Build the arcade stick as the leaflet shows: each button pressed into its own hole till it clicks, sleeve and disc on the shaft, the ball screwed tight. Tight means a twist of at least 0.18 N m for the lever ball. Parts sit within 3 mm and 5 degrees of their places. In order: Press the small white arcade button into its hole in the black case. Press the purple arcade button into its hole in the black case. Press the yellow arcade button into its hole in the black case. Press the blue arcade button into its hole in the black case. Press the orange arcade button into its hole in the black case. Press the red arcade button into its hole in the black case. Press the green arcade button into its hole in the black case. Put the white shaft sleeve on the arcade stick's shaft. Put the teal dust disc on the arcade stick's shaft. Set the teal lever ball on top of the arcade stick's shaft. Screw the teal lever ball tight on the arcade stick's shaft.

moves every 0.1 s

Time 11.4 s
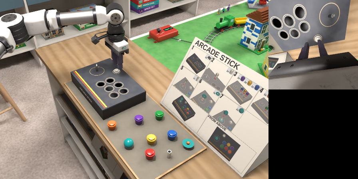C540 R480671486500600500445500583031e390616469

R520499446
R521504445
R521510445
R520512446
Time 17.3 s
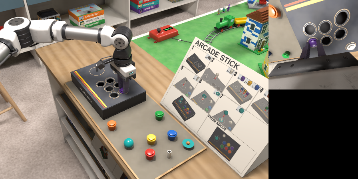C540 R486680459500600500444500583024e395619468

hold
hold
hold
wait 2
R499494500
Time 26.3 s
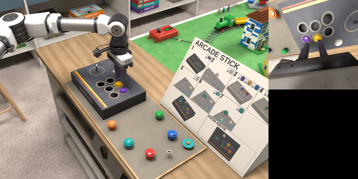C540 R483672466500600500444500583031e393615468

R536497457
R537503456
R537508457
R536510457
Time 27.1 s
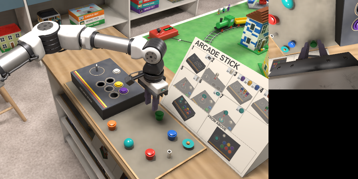C540 R513677428500600500444500583031e426617454

R535515459
R533515460
R527512468
R520509477
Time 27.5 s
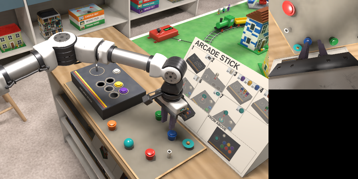C540 R526683413500600500445499583031e440621441

R510504488
hold
R500500500
R500500501499500500500
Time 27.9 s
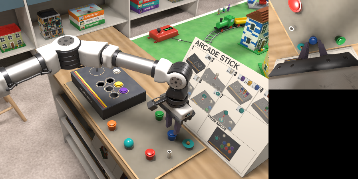C540 R529684410500600500444500583031e443621439

hold
hold
R501505500
R501510500
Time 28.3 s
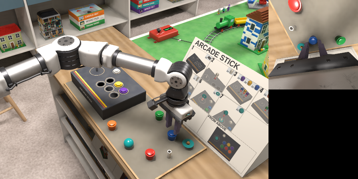C540 R529685410500600500444500583031e443622439

R501512500
R500510500
R500507500
R500504500
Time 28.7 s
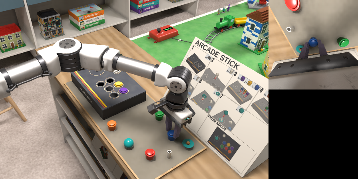C540 R529689410500600500445500583031e443624439

hold
R500501500500500500470
hold
hold
hold
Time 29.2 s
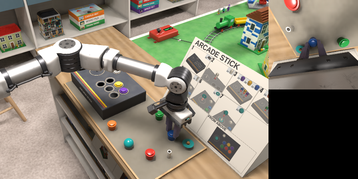C540 R529689410500600500444500583027e443624438

hold
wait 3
R500496500
R499491501
R494484507
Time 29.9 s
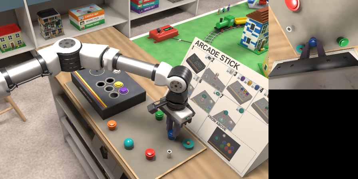C540 R529687410500600500445500583023e443623439

R486480515
R476477527
R468477535
R464478540e461492532
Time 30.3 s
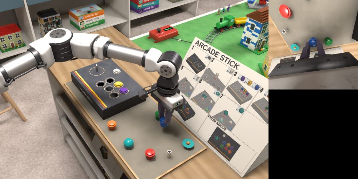C540 R520679420500600500444500583023e434618448

R463479541
R462482542
R462483543
R462485543
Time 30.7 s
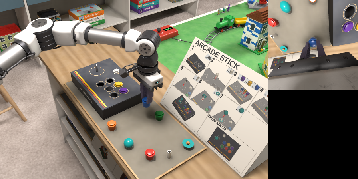C540 R505671437500600499444501583023e417615459

R462486543
R461488543
R461490544
R461493544
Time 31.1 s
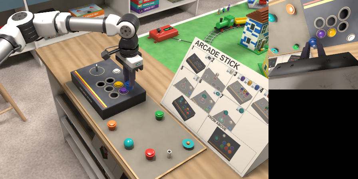C540 R490666455500600499444501583023e399613466

R461497544501501500500
R461505543
R464513540
R475520528
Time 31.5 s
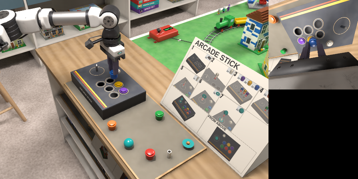C540 R474667472501600500445500584023e383614470

R487522515
R495515505
hold
R500500500
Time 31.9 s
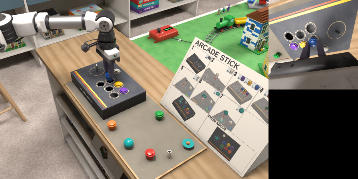C540 R471673476500600500445500584023e380617470

hold
R501501500
R501504501
R501508501
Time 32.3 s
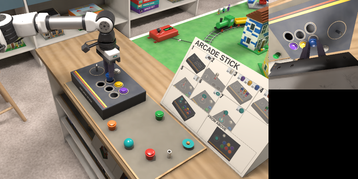C540 R471674477500600500445500584023e380617470

R501513501
R500515500
R500516500
R500514500
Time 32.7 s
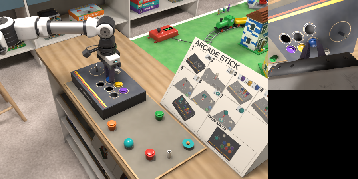C540 R471680477500600500445500584023e380620471

R500509500
R500504500
R500501500
R500499500
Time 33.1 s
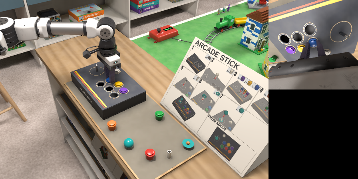C540 R471680476500600500445500584023e380621471

R500498500
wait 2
R500498500500500500514
R500498500500500500507
hold
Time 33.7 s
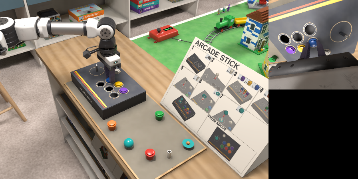C540 R471680477500600500445500584030e380621471

hold
hold
hold
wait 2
R500494500
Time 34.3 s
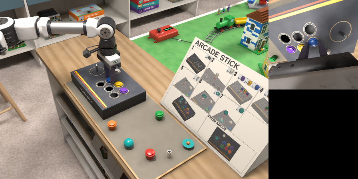C540 R471680477500600500445500584030e380620471

R500488499
R500481494
R501479486
R503481472
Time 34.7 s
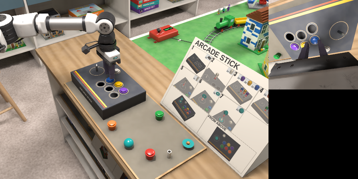C540 R471673474500600500445500584030e380617470

R504486458
R504493450
R505499449
R505504449
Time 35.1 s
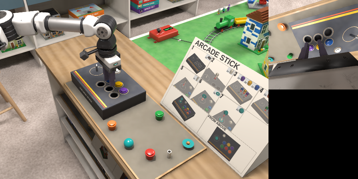C540 R473670455500600500445500584030e383614470

R505507449
R504511449
R505515451
R505520454
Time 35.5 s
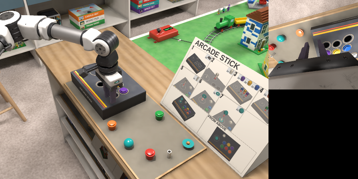C540 R474674435500600500445500584030e390615469

R504524459500499500500
R502524472
R501521485
R501512495
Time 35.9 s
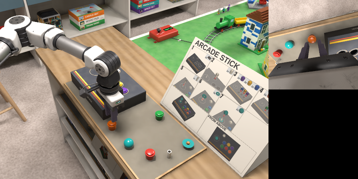C540 R475683422500600500444500583030e397618468

R501505498
R500500500
hold
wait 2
R500505500e501506500
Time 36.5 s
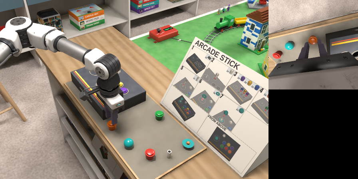C540 R475684422500600500444500583030e397619468

R500509499
R500511499
R501510500
R500507500
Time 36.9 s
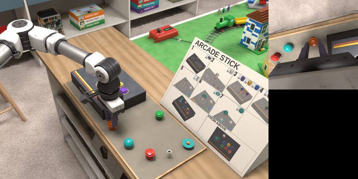C540 R475688422500600500444500583030e397622468

R500504500
hold
hold
R500501500500500501470
hold
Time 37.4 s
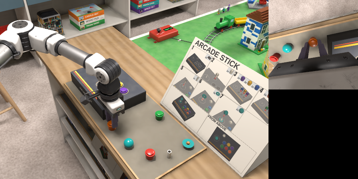C540 R475689422500600500444500583030e397622468

hold
hold
hold
hold
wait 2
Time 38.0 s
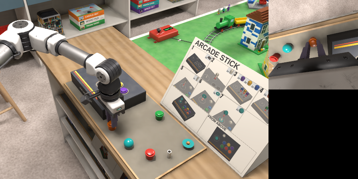C540 R475689422500600500444500583023e398622468

R500497500
R500491500
R500482501
R500474504
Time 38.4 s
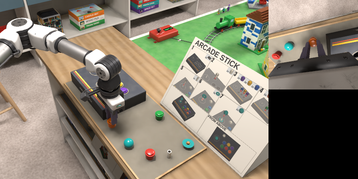C540 R475684422500600500444500583023e397620468

R500466513
R500463524
R500469537499500500500
R501481546
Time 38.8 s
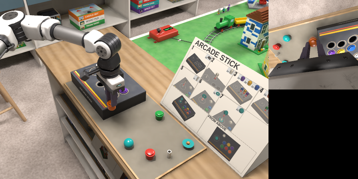C540 R476671433500600499444500583023e393614468

R502494551
R502503549
R501509539
R500511526
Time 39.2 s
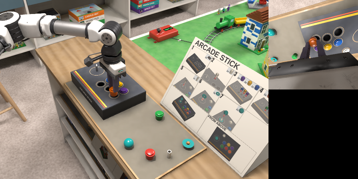C540 R477672451500600499444500583023e388615469

R500508513
hold
hold
hold
R500504500
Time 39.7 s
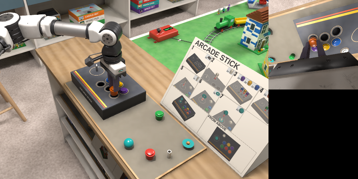C540 R477673453500600500444500583023e387616469

R500508500
R500513500
R500515499
R500516500
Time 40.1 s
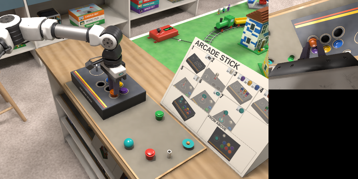C540 R477678453500600500444500583023e387618470

R500514500
R500508500
hold
R500502500
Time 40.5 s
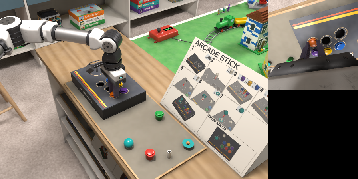C540 R476680453500600500444500583024e387619470

R500499500
R500498500
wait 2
R500498500500500500514
R500498500500500500507
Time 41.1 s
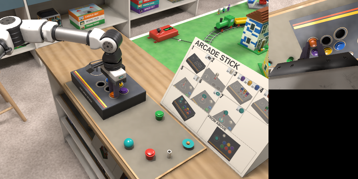C540 R476680453500600500444500583023e387619470

hold
hold
hold
hold
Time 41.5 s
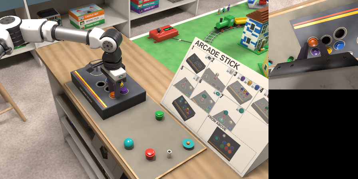C540 R477680453500600500444500583030e387619470

hold
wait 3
R500494500
R501488499
R503482494
